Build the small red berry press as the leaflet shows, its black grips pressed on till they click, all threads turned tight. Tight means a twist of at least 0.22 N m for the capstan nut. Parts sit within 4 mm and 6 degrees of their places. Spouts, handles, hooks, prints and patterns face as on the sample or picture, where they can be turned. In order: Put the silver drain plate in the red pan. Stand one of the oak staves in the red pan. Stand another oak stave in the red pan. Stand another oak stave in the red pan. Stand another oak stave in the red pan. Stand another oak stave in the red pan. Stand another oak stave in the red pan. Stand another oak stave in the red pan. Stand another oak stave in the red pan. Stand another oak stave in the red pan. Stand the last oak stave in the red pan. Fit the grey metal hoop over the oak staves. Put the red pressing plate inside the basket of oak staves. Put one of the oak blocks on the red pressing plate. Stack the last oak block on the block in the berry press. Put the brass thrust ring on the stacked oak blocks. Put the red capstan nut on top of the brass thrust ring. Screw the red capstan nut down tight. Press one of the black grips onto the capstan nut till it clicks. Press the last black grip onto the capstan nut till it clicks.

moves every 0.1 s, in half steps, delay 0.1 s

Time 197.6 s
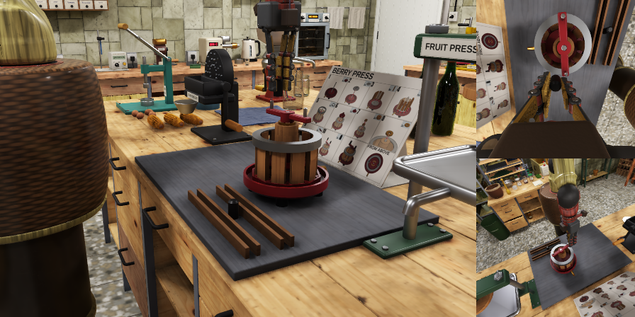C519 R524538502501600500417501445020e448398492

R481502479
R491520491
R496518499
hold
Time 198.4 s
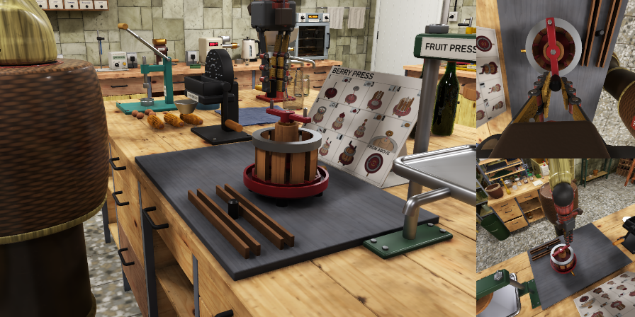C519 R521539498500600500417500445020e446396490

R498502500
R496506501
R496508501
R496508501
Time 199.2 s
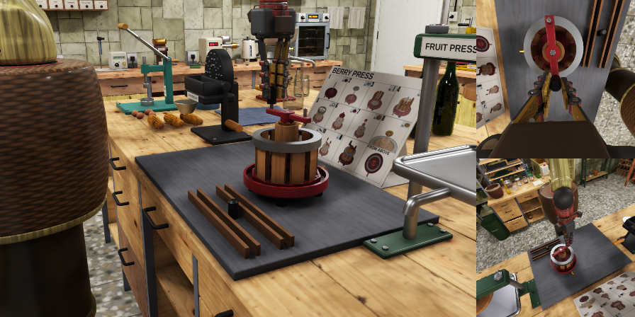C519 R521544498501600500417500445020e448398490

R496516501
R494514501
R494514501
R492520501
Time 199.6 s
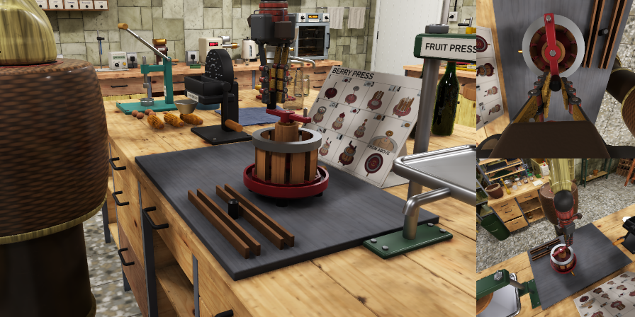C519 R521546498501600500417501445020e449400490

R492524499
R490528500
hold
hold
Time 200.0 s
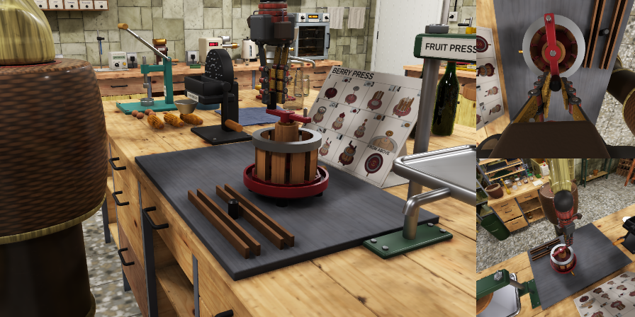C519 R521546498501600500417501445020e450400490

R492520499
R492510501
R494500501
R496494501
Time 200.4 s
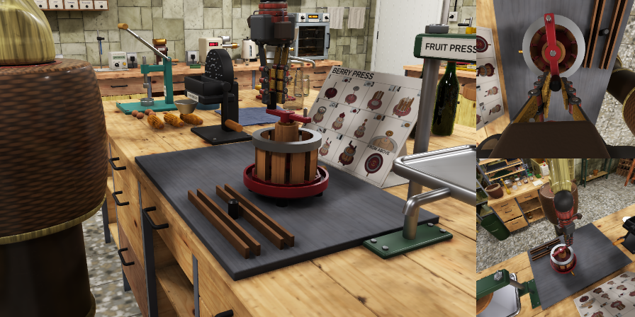C519 R521546498501600500417501445020e450400490

R496492501
hold
hold
R494496501500500500500
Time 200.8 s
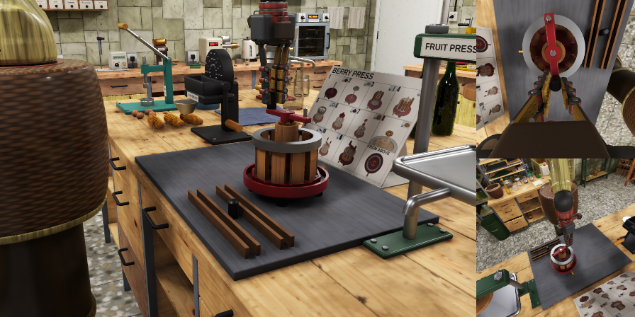C519 R521546498501600500417501445020e449400490

hold
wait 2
R496496501500500500514
hold
hold
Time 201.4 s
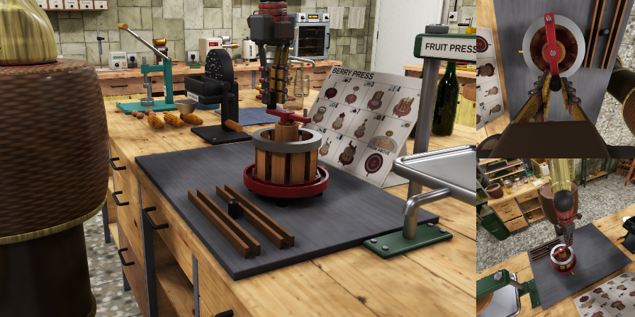C519 R521546498501600500417501445020e449400490

hold
R496496501
hold
hold
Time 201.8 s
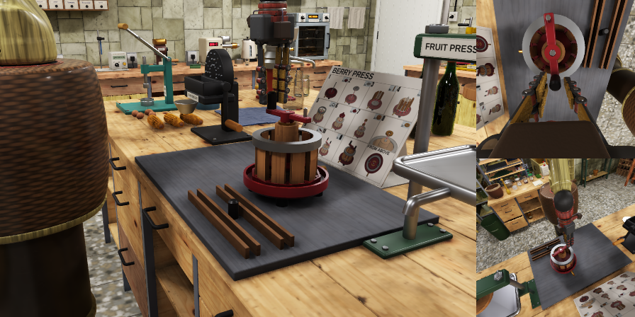C519 R520546498501600500417501445034e449400490

hold
R496486501
R496462501500500502500
R495442497500500502503
R491436481
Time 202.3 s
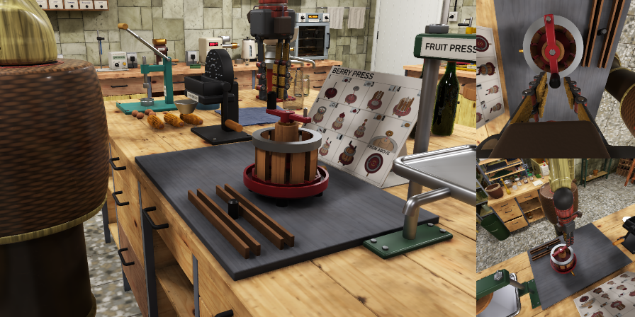C519 R520542498500600500417500445034e447398490

R478452461
R466484436
R459518419
R458550413
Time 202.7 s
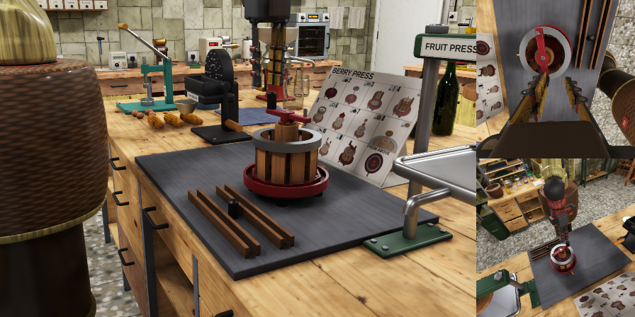C519 R515536487500600501417501445037e441393484

R459568415
R457574418
R457574418
R457574418
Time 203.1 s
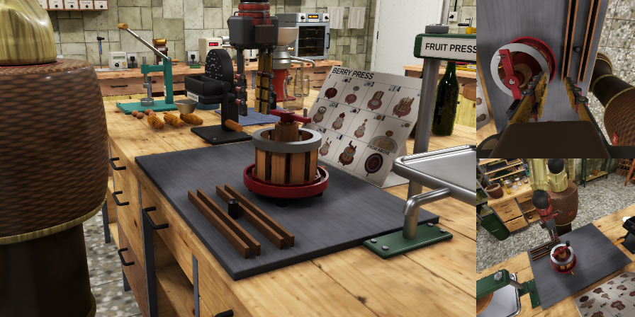C519 R508549472500600501417500445037e444396478

R460578421
R463588429
R471594444
R478600463
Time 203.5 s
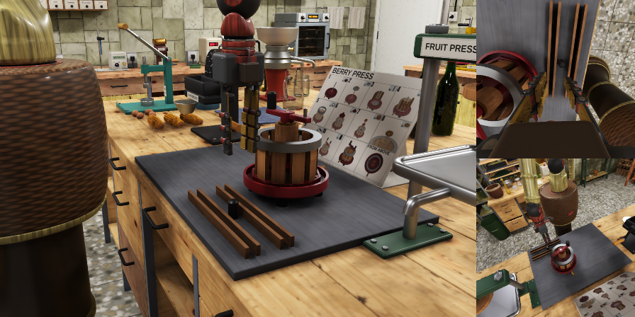C519 R501567456500600501417500445037e449405468

R487590480
R493568493
R496538501
R496514503
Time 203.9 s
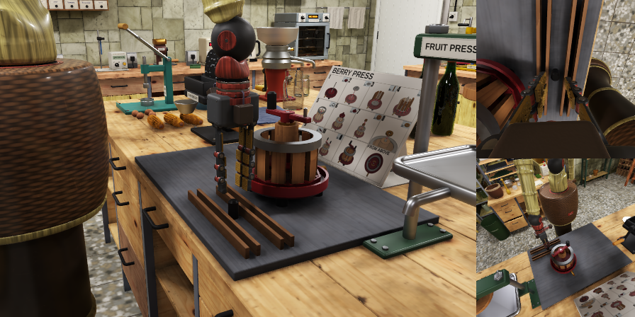C519 R499584452499600501417500445037e458417462

hold
hold
R500510498
R500524498
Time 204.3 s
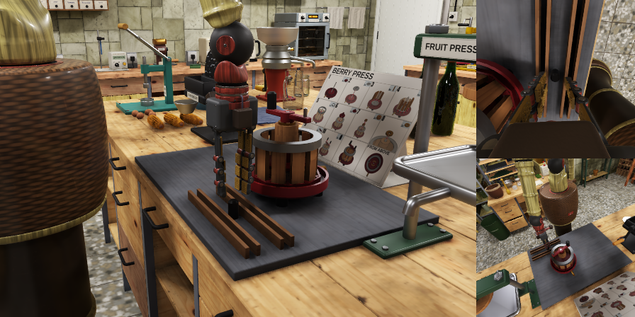C519 R499585452500600500417500445037e459419462

R498532500
R498528500
R498516500
R496504501
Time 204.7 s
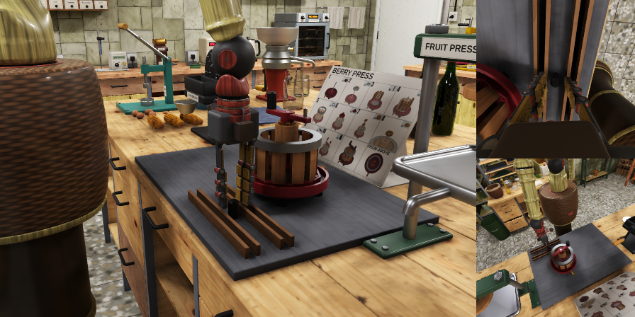C519 R499591452500600500417500445037e462424461

hold
R496496501500500500463
R498496500
hold
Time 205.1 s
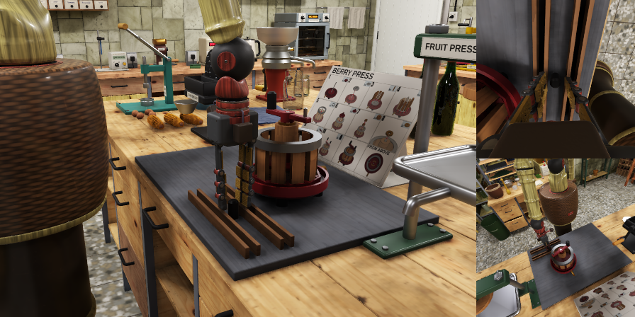C519 R499591452500600500417500445037e462425461

hold
hold
hold
hold
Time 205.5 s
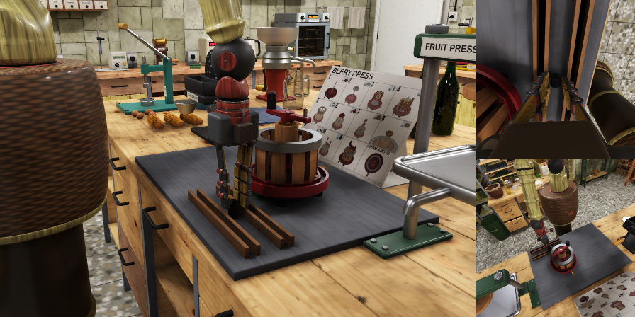C519 R499592452500600500417500445021e462425461

hold
hold
hold
hold
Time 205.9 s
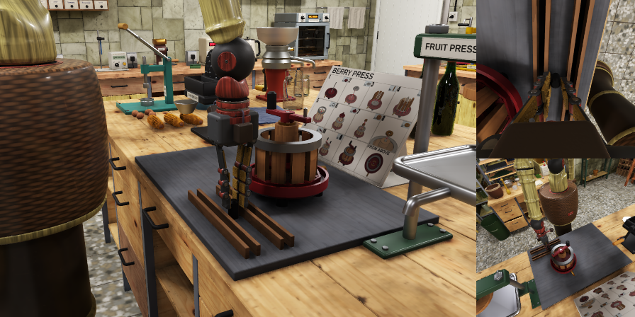C519 R499592452500600500417500445020e462425461

hold
R498488500
R498478500
R498460500
R500442502
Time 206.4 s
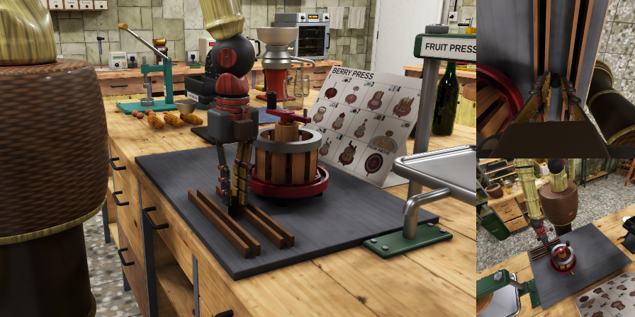C519 R499589452500600500417500445020e462423461

R514414510
R527392520
R550388533
R565396543
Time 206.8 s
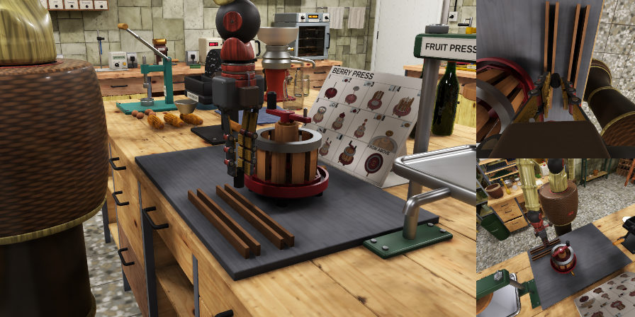C519 R504569455500600500417500445020e453409467

R576402547
R578404549
R576404547
R574402547
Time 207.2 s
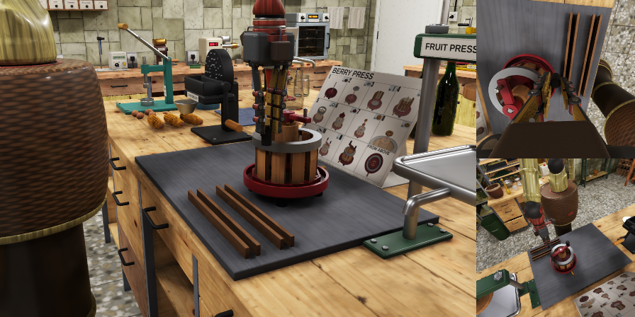C519 R518552464500600500417499445020e451403472

R570406546
R563416543
R552442537
R541468528
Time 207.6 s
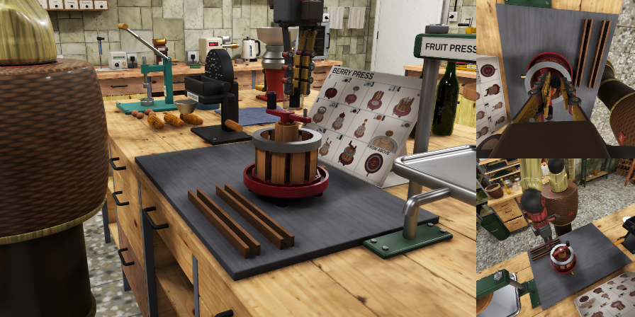C519 R532535473500600500417500445020e451399477

R525500516
R509520507
R498520500
hold
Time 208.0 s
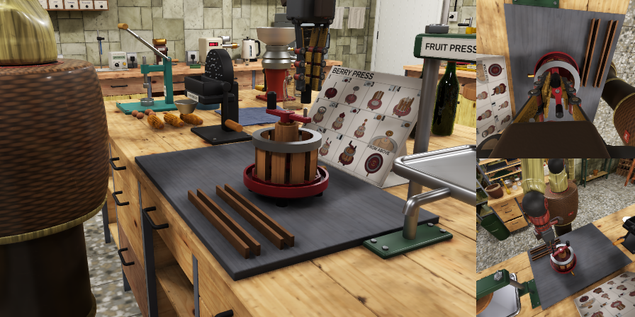C519 R537536476499600500417500445020e454402479

R496496501
hold
hold
R498500500
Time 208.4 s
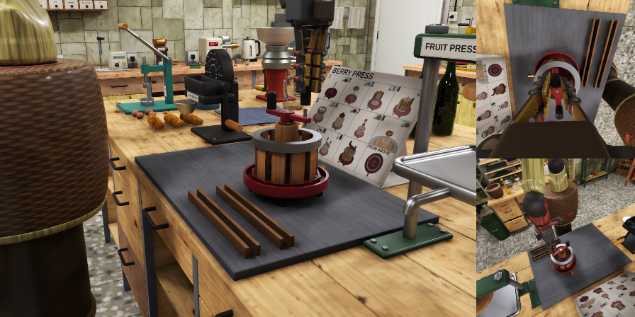C519 R537536476500600500417500445020e454402479

R496504501
R496508501
R496510501
R496510501
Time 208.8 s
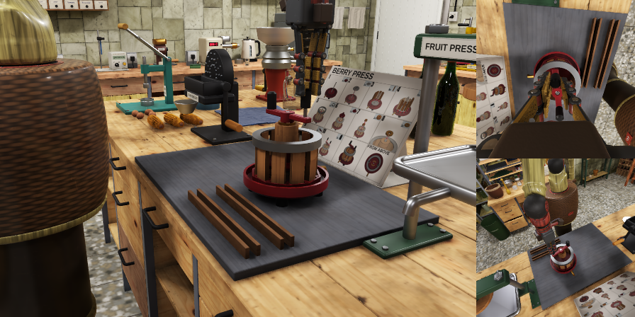C519 R537538476500600500417500445020e455403479

R496512501
R496516501
R496516501
R496514501
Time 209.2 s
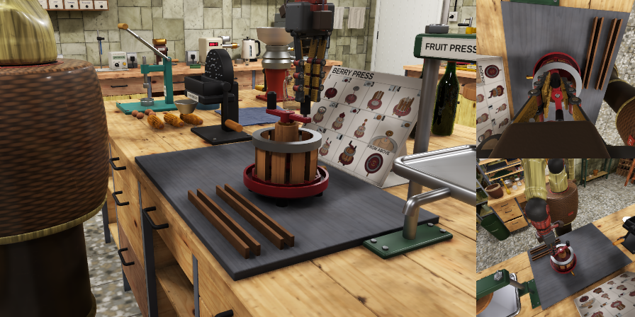C519 R537541476500600500417500445020e456404479

R494512501
R492514501
R492520501
R490524502
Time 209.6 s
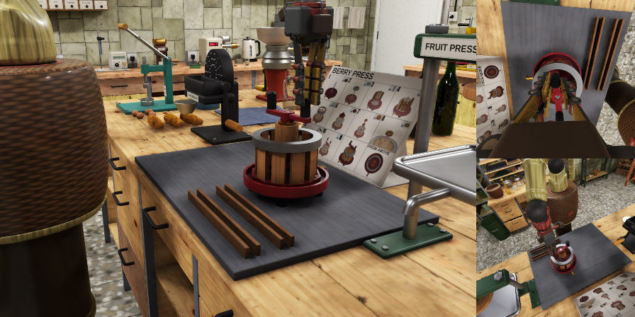C519 R537543476501600500417501445020e457405479

R490528502
hold
R488528502
hold
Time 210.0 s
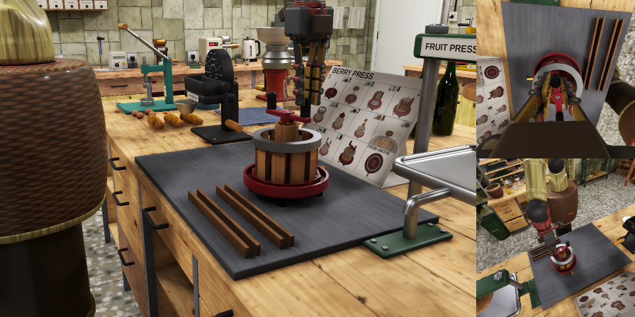C519 R537543476501600500417501445020e458406479

hold
R490520502
R492510501
R494500501
R494492501
hold
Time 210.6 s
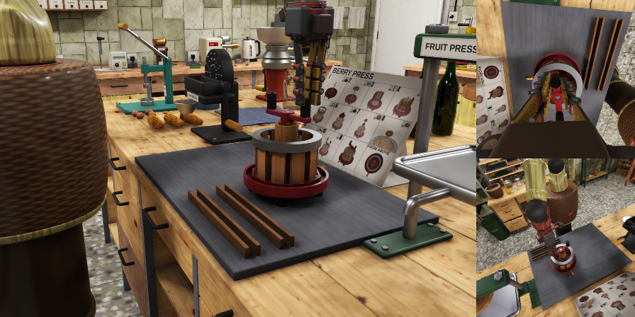C519 R537543476500600500417500445020e457406479

R496490503
hold
hold
R494494501500500500500
hold
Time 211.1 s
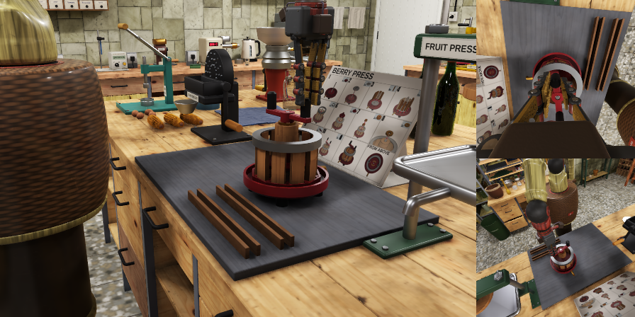C519 R537543476500600500417500445020e457405479

hold
hold
R496496501
R496496501500500500500
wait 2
R496496501500500500514
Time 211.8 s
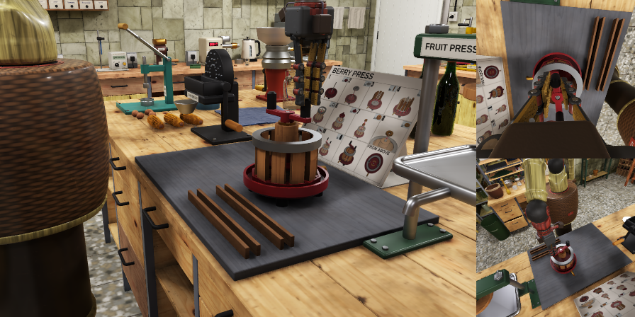C519 R537543476500600500417500445020e457405479

hold
hold
hold
hold
hold
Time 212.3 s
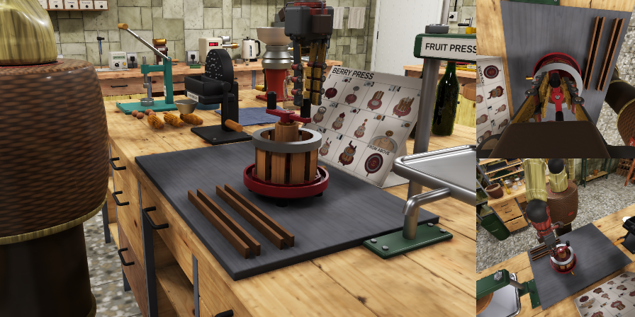C519 R537543476500600500417500445031e457405479

R498492500
R498478500
R496458501
R494430501
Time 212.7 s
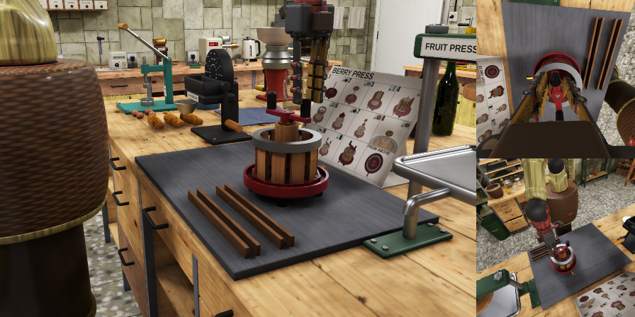C519 R537541476500600500417500445034e456404479

R486412502
R460414502
R430434503498500502540
R410458504498500502540
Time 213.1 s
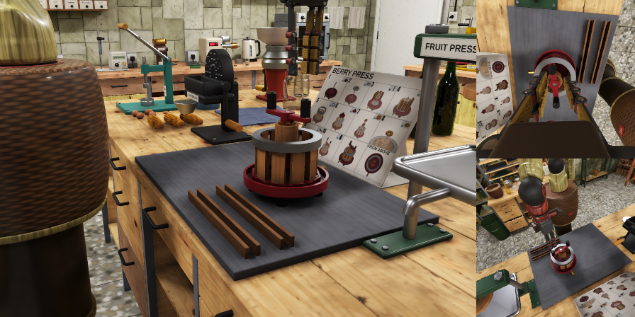C519 R532525476501600500417501445034e448396479

R406478504500500502540
R424490504500500502540
R452494501500500500540
R478496501500500500539
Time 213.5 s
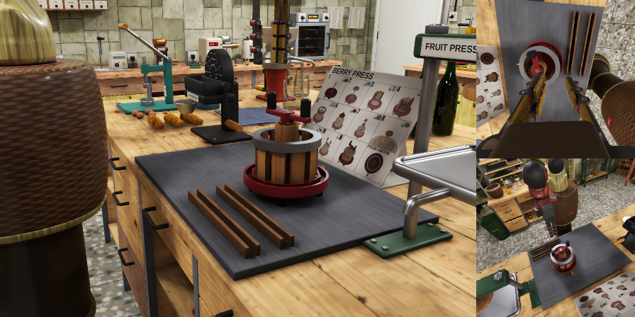C519 R515521477501600500417501445049e433387480

R490498502500500502500
R498496500
hold
hold
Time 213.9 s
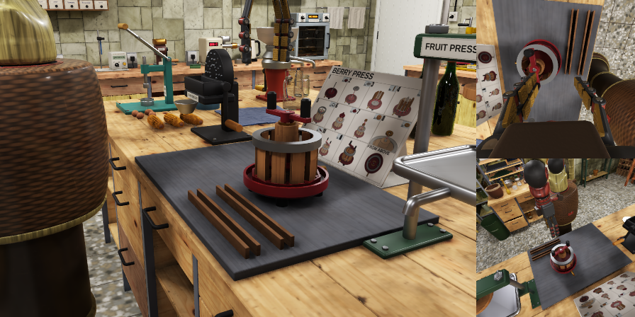C519 R515521477500600500417500445080e432387480

hold
hold
hold
hold
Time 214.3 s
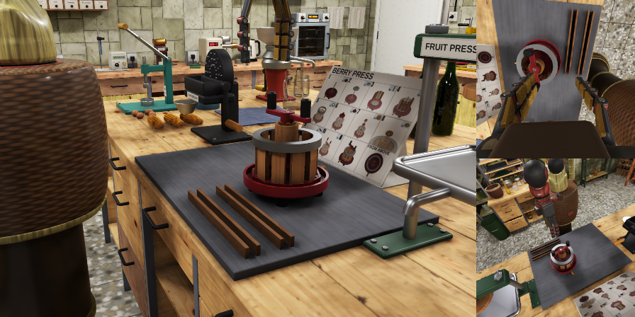C519 R515521477500600500417500445080e432387480

hold
hold
hold
hold
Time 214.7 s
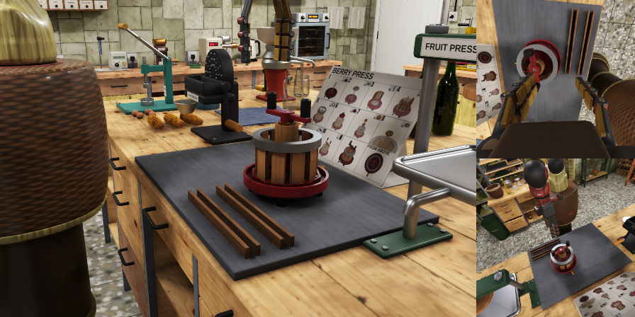C519 R515521477500600500417500445080e432387480

hold
hold
hold
hold
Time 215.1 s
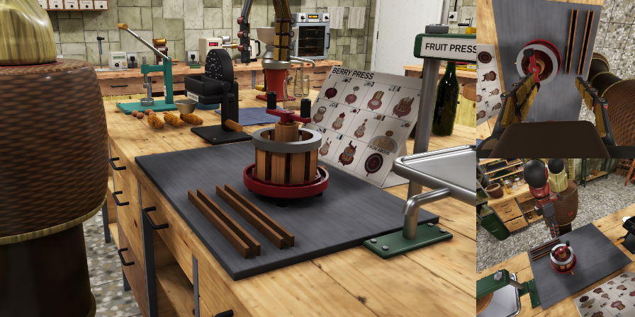C519 R515521477500600500417500445080e432387480

done
